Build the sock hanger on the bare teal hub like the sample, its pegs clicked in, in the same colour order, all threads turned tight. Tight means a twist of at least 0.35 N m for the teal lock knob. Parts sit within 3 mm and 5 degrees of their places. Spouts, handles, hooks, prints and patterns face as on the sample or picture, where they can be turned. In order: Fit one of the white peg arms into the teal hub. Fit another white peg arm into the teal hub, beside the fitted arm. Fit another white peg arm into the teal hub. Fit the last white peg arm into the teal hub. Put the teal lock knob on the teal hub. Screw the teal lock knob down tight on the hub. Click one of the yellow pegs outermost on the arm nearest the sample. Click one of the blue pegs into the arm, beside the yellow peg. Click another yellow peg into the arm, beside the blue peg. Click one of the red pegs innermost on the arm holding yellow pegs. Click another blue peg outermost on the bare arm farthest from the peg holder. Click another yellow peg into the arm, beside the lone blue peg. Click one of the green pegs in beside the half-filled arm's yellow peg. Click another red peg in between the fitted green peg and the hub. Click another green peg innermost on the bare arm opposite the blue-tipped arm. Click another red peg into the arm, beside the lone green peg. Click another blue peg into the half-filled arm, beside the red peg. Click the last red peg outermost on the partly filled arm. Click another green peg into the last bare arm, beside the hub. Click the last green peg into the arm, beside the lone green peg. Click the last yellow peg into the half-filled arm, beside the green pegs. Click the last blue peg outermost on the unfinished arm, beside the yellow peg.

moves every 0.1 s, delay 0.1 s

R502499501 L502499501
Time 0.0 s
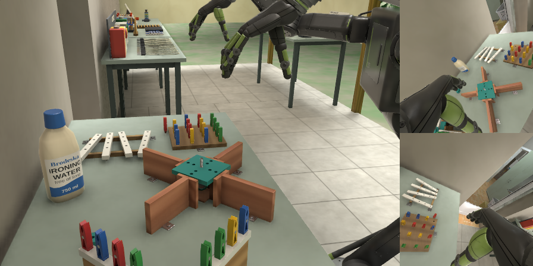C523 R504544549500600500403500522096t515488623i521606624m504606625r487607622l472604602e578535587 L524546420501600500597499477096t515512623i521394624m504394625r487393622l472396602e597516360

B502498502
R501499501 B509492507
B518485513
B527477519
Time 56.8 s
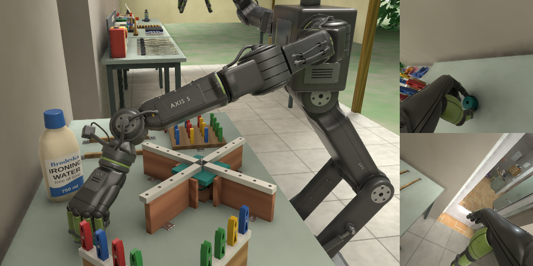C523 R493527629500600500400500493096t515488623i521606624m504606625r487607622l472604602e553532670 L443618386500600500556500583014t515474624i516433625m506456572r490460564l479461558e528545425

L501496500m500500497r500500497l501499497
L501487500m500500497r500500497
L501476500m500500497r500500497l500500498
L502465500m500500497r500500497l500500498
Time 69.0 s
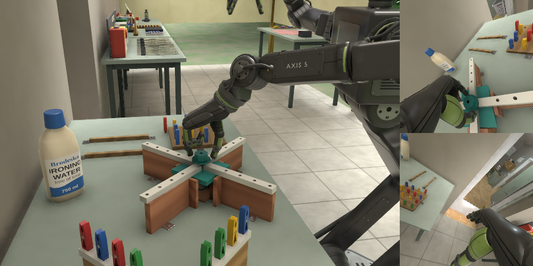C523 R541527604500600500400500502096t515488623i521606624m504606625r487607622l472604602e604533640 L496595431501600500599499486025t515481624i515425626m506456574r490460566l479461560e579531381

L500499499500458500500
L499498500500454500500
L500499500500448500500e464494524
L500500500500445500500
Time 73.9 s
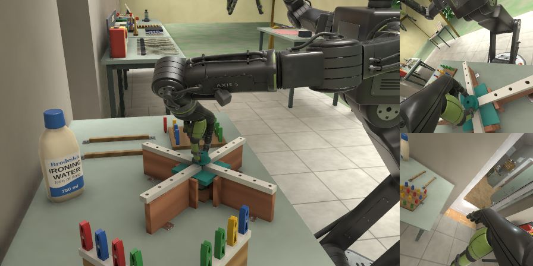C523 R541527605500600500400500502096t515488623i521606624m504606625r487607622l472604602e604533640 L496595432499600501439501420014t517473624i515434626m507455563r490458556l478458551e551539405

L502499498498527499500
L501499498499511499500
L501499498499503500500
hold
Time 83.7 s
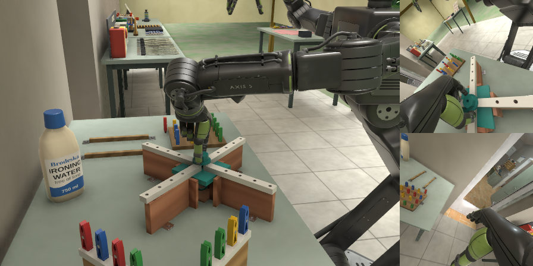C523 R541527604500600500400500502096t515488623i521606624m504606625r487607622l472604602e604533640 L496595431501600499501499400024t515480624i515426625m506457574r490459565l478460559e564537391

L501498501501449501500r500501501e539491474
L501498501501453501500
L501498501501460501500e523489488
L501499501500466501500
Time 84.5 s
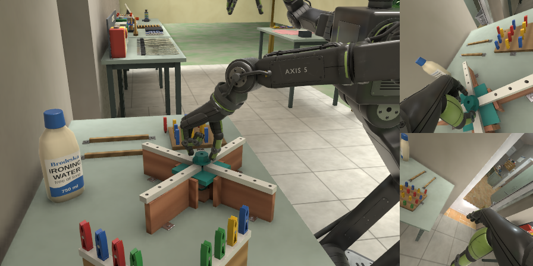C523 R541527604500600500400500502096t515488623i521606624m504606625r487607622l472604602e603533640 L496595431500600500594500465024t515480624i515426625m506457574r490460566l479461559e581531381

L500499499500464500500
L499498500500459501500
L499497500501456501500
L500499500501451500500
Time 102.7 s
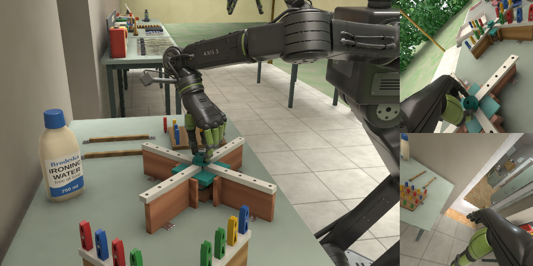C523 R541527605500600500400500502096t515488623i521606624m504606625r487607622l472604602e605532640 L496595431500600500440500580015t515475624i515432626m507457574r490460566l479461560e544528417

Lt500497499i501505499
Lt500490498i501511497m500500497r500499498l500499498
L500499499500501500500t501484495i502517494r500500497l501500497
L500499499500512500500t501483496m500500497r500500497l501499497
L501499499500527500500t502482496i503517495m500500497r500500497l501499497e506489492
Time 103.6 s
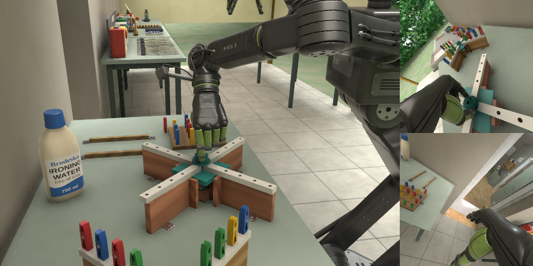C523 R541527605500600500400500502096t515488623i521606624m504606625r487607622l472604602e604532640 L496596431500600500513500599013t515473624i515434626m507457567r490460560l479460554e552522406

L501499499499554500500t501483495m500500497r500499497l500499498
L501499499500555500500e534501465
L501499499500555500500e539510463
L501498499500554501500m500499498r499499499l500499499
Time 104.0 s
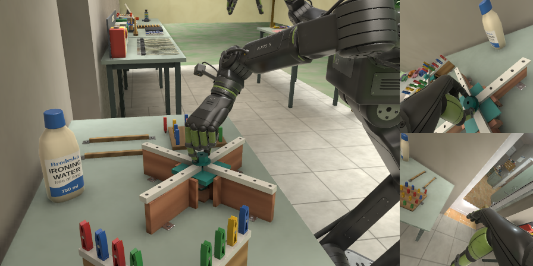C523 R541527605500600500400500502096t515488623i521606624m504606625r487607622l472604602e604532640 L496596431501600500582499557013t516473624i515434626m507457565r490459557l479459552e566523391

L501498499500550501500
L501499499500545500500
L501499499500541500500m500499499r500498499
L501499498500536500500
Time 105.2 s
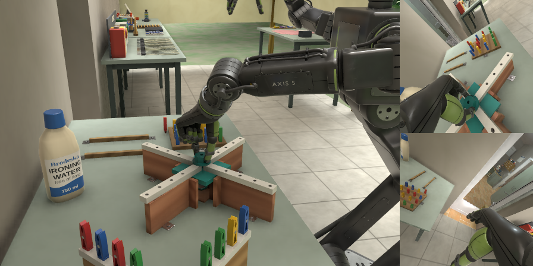C523 R541527605500600500400500502096t515488623i521606624m504606625r487607622l472604602e604532640 L496596431499600499540499408014t517473624i515433626m507455562r490457556l478458551e573535385

L501500498500551499500e459507528
L501500498500554498500
L500500498500554498500
L501500498500552498500e459503546
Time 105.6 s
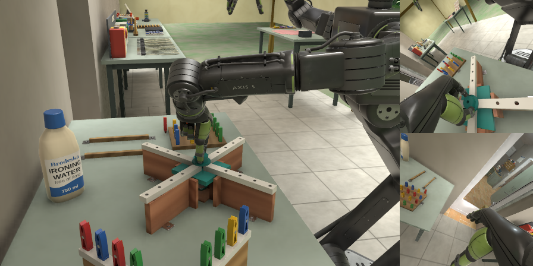C523 R541527605500600500400500502096t515488623i521606624m504606625r487607622l472604602e604532640 L496596431499600500462500408013t516472624i515432626m507455562r490457556l478458551e556538399

L502499498500545499500
L501499499499534499500
L501499499499518499500
hold
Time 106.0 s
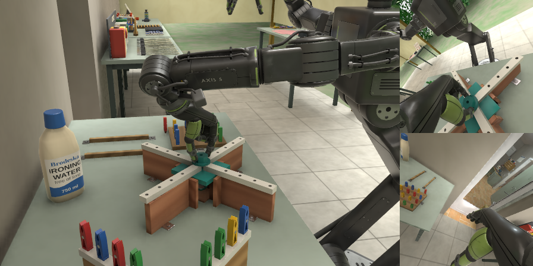C523 R541527605500600500400500502096t515488623i521606624m504606625r487607622l472604602e604532640 L496596431499600500422500438013t515472624i515432626m507455562r490457556l478458551e547538411

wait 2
Lt500491498i502513497
Lt500498500i500503500
Lt500501500i500498500
Lt500503500i500497500
Lt500507500i500494500m500500501r500501501l500500501
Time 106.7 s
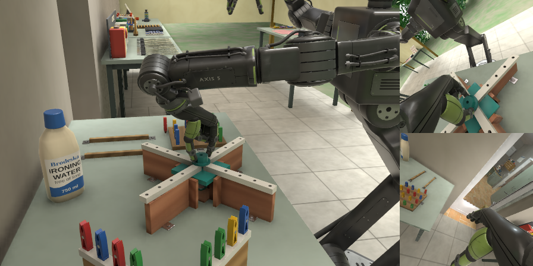C523 R541527605500600500400500502096t515488623i521606624m504606625r487607622l472604602e604532640 L496595431500600500422499438016t514473624i514430626m507455562r490457556l478458551e546538412

Lt501507500i501494499m500501505r500502504l501502503
L502499500i501497499m500502507r500501503l501503504
Lt501502500m499502508r500502506l500501504
L502499500500495500500i500501500m499500506r500500504l500500503
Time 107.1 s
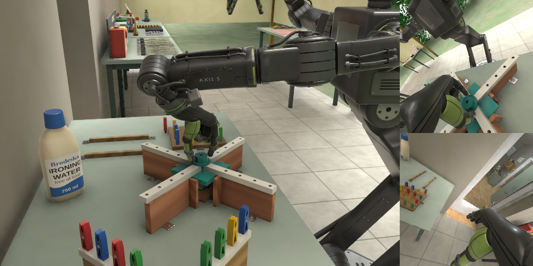C523 R541527605500600500400500502096t515488623i521606624m504606625r487607622l472604602e605532640 L496596431500600500422500438025t515480624i515425625m507457568r490458559l479460555e546538412

L501499500500482500500m500500504r500500504l500500503
Re499500500 L502499500501468500500r500500502e518498475
L502499499501456500500r500500502l500500502
L501498498500448501500m500500501
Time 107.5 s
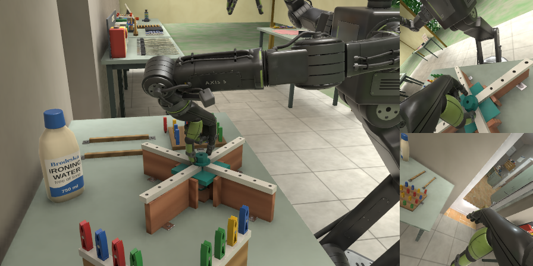C523 R541527605500600500400500502096t515488623i521606624m504606625r487607622l472604602e605532640 L496596431500600500440500420025t515481624i515426625m507457573r490459564l478460558e550538405

L501498499500445501500r500500502l501500501e542494460
L501498500501446501500r500501501
L502499501502449501500r500501501l501501501
L501499501501453501500e533490480
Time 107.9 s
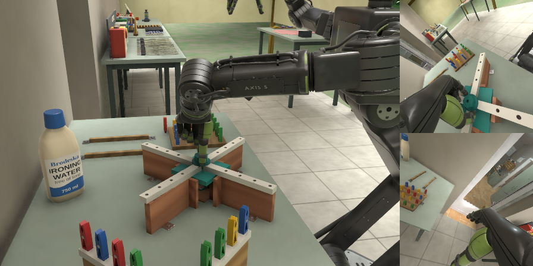C523 R541527604500600500400500502096t515488623i521606624m504606625r487607622l472604602e605532640 L496596431501600499525499403024t515481624i515426625m507457574r490459566l479460559e571536386

L500498501500458501500
L501498501501465501500
L501499501501468501500e512489495
L501499500501468500500
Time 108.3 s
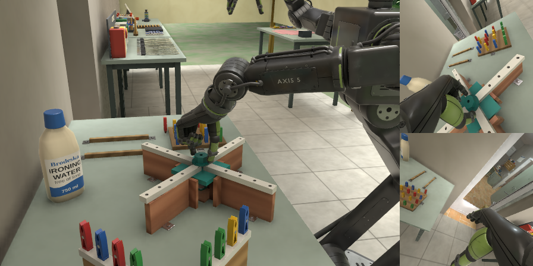C523 R541527604500600500400500502096t515488623i521606624m504606625r487607622l472604602e604532640 L496596431500600499576500435024t515481624i515426625m507457574r490460566l479461560e579531381

L501498500501468500500e503497499
L501499500500467500500e499506500
L500499500500466500500
L500498500501462501500
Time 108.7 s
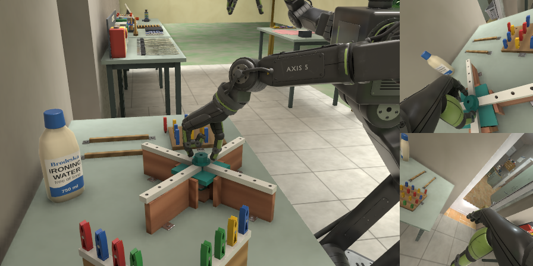C523 R541527604500600500400500502096t515488623i521606624m504606625r487607622l472604602e604532640 L496596431501600500598499478024t515481624i515426625m507457574r490460566l479461560e579531381

L500498500501459501500
L500499500500454500500
L500499500500449500500
L500499500500446500500e460494530
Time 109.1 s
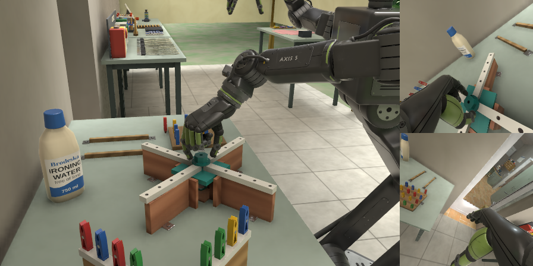C523 R541527604500600500400500502096t515488623i521606624m504606625r487607622l472604602e604532640 L496596431500600500591500542024t515481624i515426625m507457574r490460566l479461560e569530388

L500499499500445500500
L500499499500444500500
L502500500501444499500e467503535
L502500500501445499500e471502535
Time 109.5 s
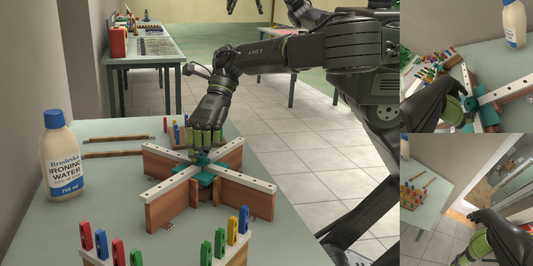C523 R541527605500600500400500502096t515488623i521606624m504606625r487607622l472604602e604532640 L496596431499600500530500595024t515481624i515426625m507457574r490460566l479461560e553530402

L502500500500446499500e475491537
L502501500500450499500e480490534
L500498499500457500500e486493527
L501499499500471500500t500496500i500505500
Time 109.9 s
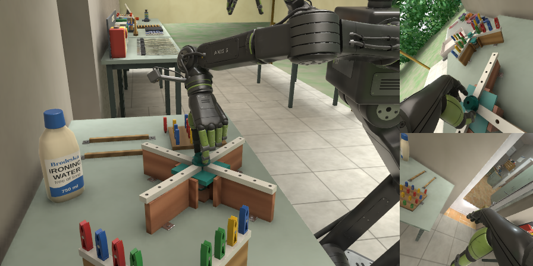C523 R541527605500600500400500502096t515488623i521606624m504606625r487607622l472604602e604532640 L496596431500600500454501589024t515481624i515426625m507457574r490460566l479461560e545527416

L501499499500488500500
L502500499501497500500t500496500i500505500
Lt500497500i500505500
L501499499t500497500i500505500
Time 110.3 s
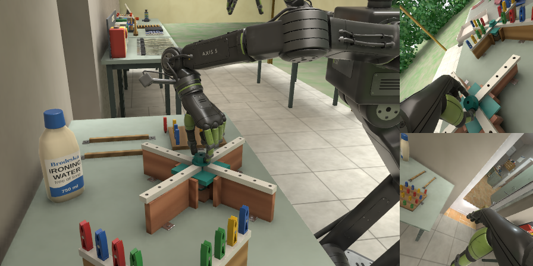C523 R541527605500600500400500502096t515488623i521606624m504606625r487607622l472604602e604532640 L496596431500600500438500578018t515477624i515431625m507457574r490460566l479461560e544528417

Lt500497500i500505500
Lt500501500i500501500
Lt501494499i501507498m500500499r500500499l500500499
Lt501488497i502514496m500500497r500500497l500500497
Lt501483496i502517495l501500497
L501499499500508500500m500500497r500500497e502494499
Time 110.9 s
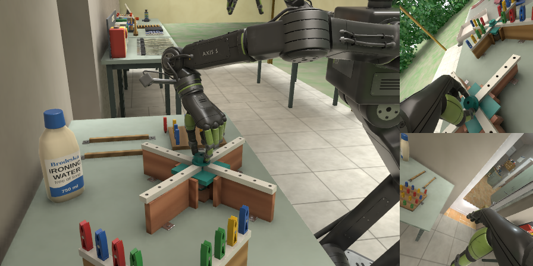C523 R541527605500600500400500502096t515488623i521606624m504606625r487607622l472604602e604532640 L496596431500600500438500579014t515474624i515434625m507457572r490460564l479461558e544528418

L500499499500522501500t501484496i502517495m500500497r500500497l501499497
L500499499500537501500m500500497r500500497
L501499499500547500500i503518495m500500497r500500497l500500498
L501499499500552500500m500500497r500500497l500500498e519487475
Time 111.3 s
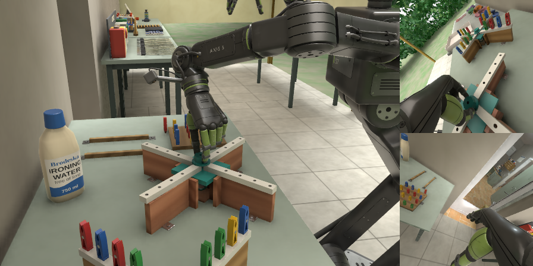C523 R541527605500600500400500502096t515488623i521606624m504606625r487607622l472604602e604532640 L496596431500600500475500597013t515474624i515434625m507457569r490460561l479460555e548523411

L501499500500554500500
L501499500500555500500m500500497r500499498l500499498
L501499500500555500500
L501498499500554501500
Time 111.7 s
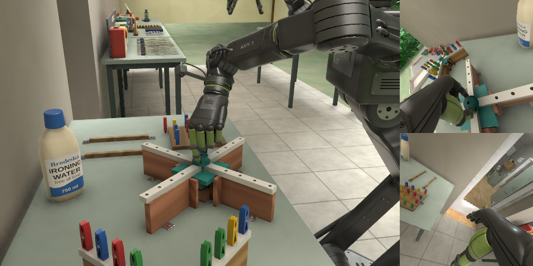C523 R541527605500600500400500502096t515488623i521606624m504606625r487607622l472604602e604532640 L496596431501600500555499584013t515474624i515434626m507457565r491460558l479460552e560521397

L501498499500554501500m500499498r499499499l500499499
L501499499499552500500
L501498499499546500500
L501499499500541500500m500499500r500499499
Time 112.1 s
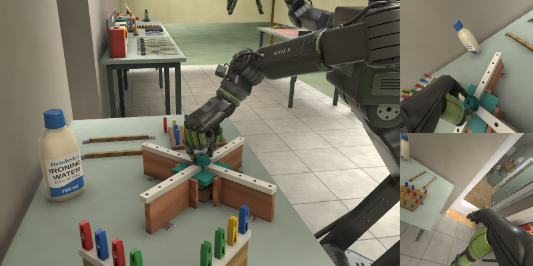C523 R541527604500600500400500502096t515488623i521606624m504606625r487607622l472604602e604532640 L496596431501600499598499520014t516474624i515434626m507456563r490459557l478459551e575526384

L501499499501537500500
L502499499501534500500
L501499499500532500500
L501499499500531500500t496485496i503518494r500499499e500509499
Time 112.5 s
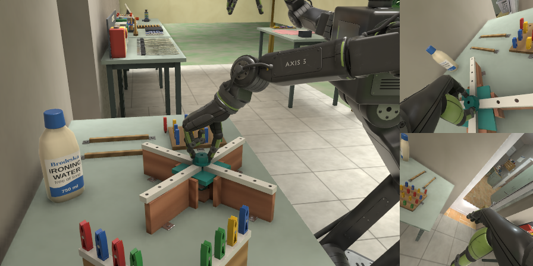C523 R541527604500600500400500502096t515488623i521606624m504606625r487607622l472604602e604532640 L496596431500600500594500466014t519473624i515434626m507455563r490458556l478459551e580528381

L501499499500532500500e496516500
L502499499500534500500t493485496
L501499500500497500500
Lt490487496
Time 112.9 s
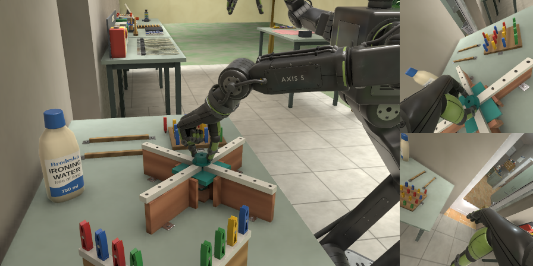C523 R541527604500600500400500502096t515488623i521606624m504606625r487607622l472604602e604532640 L496596431500600500572500431013t522472624i515433626m507455563r490457556l478459551e579532381

hold
hold
hold
L501499499500496500500t494487496i503516495
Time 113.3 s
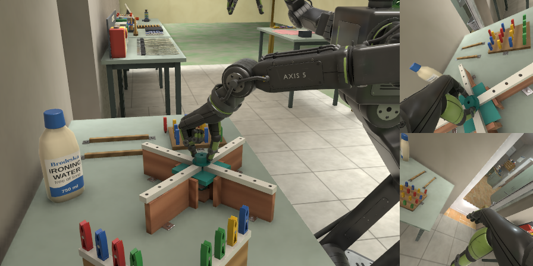C523 R541527605500600500400500502096t515488623i521606624m504606625r487607622l472604602e604532640 L496596431500600500582500443014t518473624i515434625m507455563r490457556l478459551e580531381

L501499499500491501500t497495499i501507499
L502500500500489501500t500501500i500499500e502495500
L502501500501489500500i500499500
L502501500501493500500t501503500i500497500
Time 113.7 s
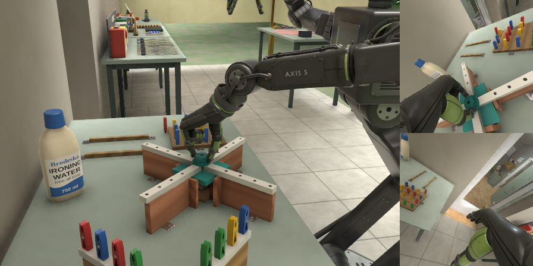C523 R541527605500600500400500502096t515488623i521606624m504606625r487607622l472604602e604533640 L496596431500600500589500454016t517475624i515432626m507455563r490457556l478459551e581530381

Lt501503500i500497500
hold
Lt500501500m500501502r500501502l500501502
Lt498500500m500501506r500502504
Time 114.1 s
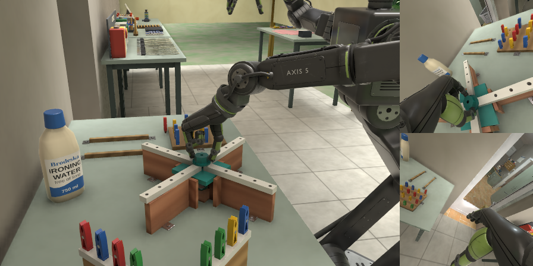C523 R541527604500600500400500502096t515488623i521606624m504606625r487607622l472604602e604532640 L496596431500600501591500458020t518477624i515429626m507455563r490457556l478459551e581530381

L501499500t497495500i500507500m499501511r500502510l501502508
Lt498495500
Lt499495500i500507500
Lt500499500i501505499
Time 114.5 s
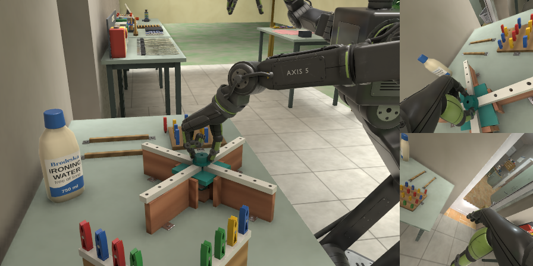C523 R541527604500600500400500502096t515488623i521606624m504606625r487607622l472604602e604533640 L496596431500600501591501458015t515475625i515432626m506457574r490460565l479461559e581530381

Lt501483495i503520493m500500499r500500499l500500499
Lt504466486i507535484m500500497r500500497l500500497
Lt505456478i509544475
L502499500499504500500i509543476m500500497r500500497l501500497
L502499500499508500500m500500497r500500497
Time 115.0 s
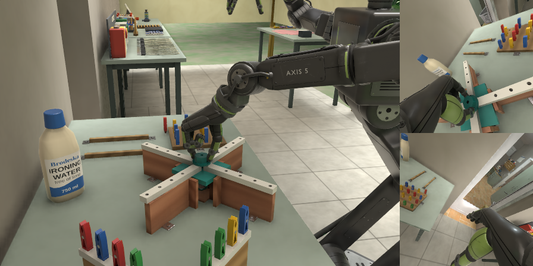C523 R541527604500600500400500502096t515488623i521606624m504606625r487607622l472604602e604533640 L496597431500600500590500456012t516472624i515434626m506456571r490460563l479461556e581530381

L501499500500511500500t505459479i510544475m500500497r500500497l501499498
L501499500500513500500i510545475m500500497r500500497l500500498
L501499501500514500500
L501499501500514500500t501460480m500500497r500499497l500500498
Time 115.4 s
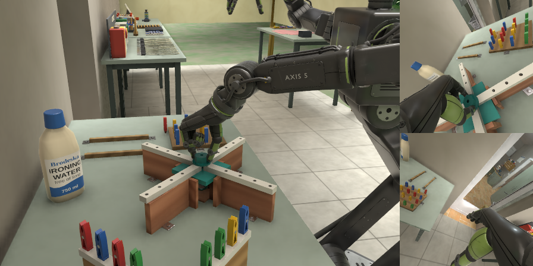C523 R541527604500600500400500502096t515488623i521606624m504606625r487607622l472604602e604533640 L496597431499600500580500441011t520470624i515433626m506456567r490460559l479461554e580532381

L502499502500515500500
L502499502500515499500t497461480m500500497
L502499502500515499500i510546474r499499498l500499499
L503499503500514499500
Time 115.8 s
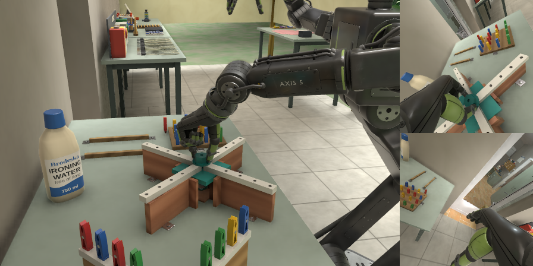C523 R541527604500600500400500502096t515488623i521606624m504606625r487607622l472604602e604533640 L496596430499600500566501425010t524470623i515433626m506456564r490459557l479460552e578533382

L503499503500511500500t493461480m500499499l500499499
L503499503500508500500
L504499503500507499500
L504499503500507499500t491462480i509546474r500499499l500499500e495496503
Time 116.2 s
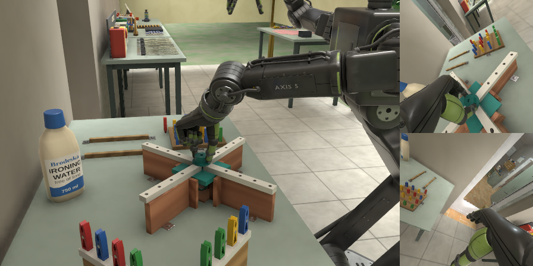C523 R541527604500600500400500502096t515488623i521606624m504606625r487607622l472604602e604533640 L496596430499600501557501418011t524469623i514433626m506455563r490458556l478459551e577534383

L503499503500506499500e495497503
L501498501500498500500
Lt489462481r500499500
hold
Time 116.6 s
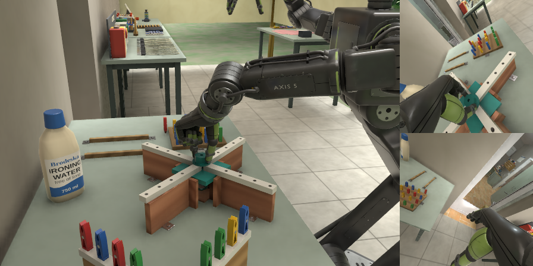C523 R541527604500600500400500502096t515488623i521606624m504606625r487607622l472604602e604532640 L496596430499600501558501419011t523469623i515432625m506455563r490457556l478458551e577533383

hold
Lt489462481i509547473
L501499501499503500500
L501499501499507499500
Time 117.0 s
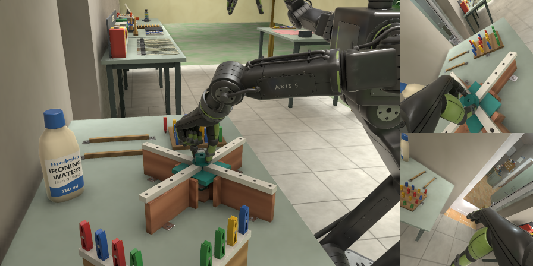C523 R541527604500600500400500502096t515488623i521606624m504606625r487607622l472604602e604532640 L496596430499600500557501418011t523470623i515433625m506455563r490457556l478458551e576533383

L501499501499510499500t488462480
L501499500500499500500
hold
hold
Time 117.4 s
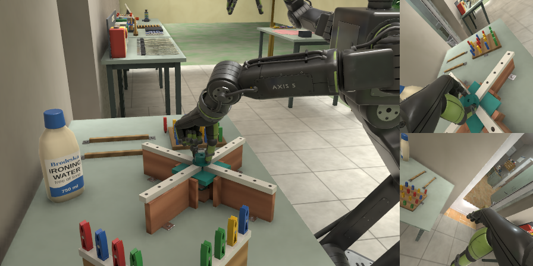C523 R541527604500600500400500502096t515488623i521606624m504606625r487607622l472604602e604532640 L496596430499600500557501418011t522470623i515432625m506455563r490457556l478458551e576534383

Lt489462480i509548472
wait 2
L500499500500504500500
L500499500500508499500
L500499500499511499500
